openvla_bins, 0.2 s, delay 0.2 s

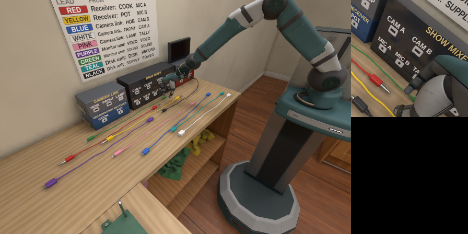R -48 -125 918, -14 84 52, -84 -38 39, 14, tips 15 27 125, 15 67 126, 7 44 74. Base. Camera 540, 0 -79 -62

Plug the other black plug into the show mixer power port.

125 134 129 124 131 133 35 128 128 128 128 128 128 128 128 128 128 128 128
